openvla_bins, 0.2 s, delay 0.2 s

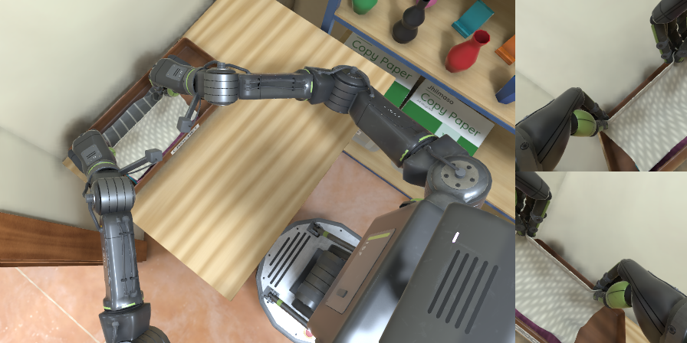R -225 -196 850, -31 8 95, -82 -53 -23, 0, tips 15 40 125, 22 53 126, 4 49 127, -13 47 122, -28 49 109. L -353 -53 814, -22 -2 98, 57 81 14, 0, tips 13 -40 126, 21 -50 125, 4 -49 125, -13 -47 122, -28 -49 109. Base. Camera 933, 1 -25 -97

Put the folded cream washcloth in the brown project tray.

123 126 134 127 130 127 0 128 128 128 128 128 128 128 128 128 128 128 128 128 128 128 123 126 134 127 128 128 0 128 128 128 128 128 128 128 128 128 128 128 128 128 128 128 128 128 128
